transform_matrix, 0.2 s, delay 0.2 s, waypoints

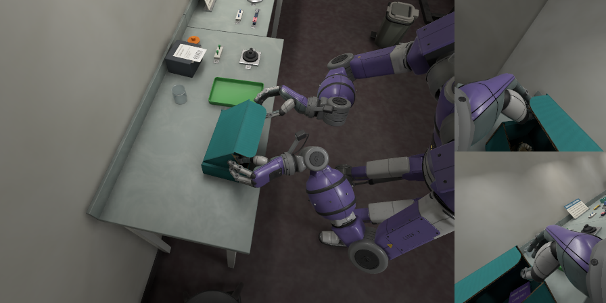R 557 -21 131, 82 45 -34, 55 -78 29, 36, tips 15 21 125, 21 77 125, 4 69 125, -12 67 122. L 608 180 117, 94 -24 -25, -28 -95 -15, 0, tips 15 -37 124, 22 -53 126, 4 -52 125, -13 -47 121. Base. Camera 552 501 765, 11 -48 -87, -98 -21 -1
right matrix: 0.135 0.552 0.823 0.557 0.425 -0.783 0.455 -0.021 0.895 0.288 -0.340 0.131; gripper: 0.036; thumb: 0.015 0.021 0.125; index: 0.021 0.077 0.125; middle: 0.004 0.069 0.125; ring: -0.012 0.067 0.122
left matrix: 0.202 -0.279 0.939 0.608 -0.215 -0.948 -0.236 0.180 0.955 -0.154 -0.252 0.117; gripper: 0.000; thumb: 0.015 -0.037 0.124; index: 0.022 -0.053 0.126; middle: 0.004 -0.052 0.125; ring: -0.013 -0.047 0.121
base: 0.000 0.000 0.000

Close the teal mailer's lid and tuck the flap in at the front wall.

right matrix: 0.212 0.788 0.577 0.539 0.688 -0.540 0.485 0.016 0.694 0.294 -0.657 0.191; gripper: 0.054; thumb: 0.015 0.012 0.124; index: 0.021 0.082 0.126; middle: 0.004 0.081 0.126; ring: -0.012 0.082 0.122
left matrix: 0.211 -0.281 0.936 0.609 -0.216 -0.947 -0.236 0.180 0.953 -0.153 -0.261 0.115; thumb: 0.015 -0.043 0.123; index: 0.020 -0.044 0.123; middle: 0.004 -0.051 0.124; ring: -0.013 -0.048 0.121
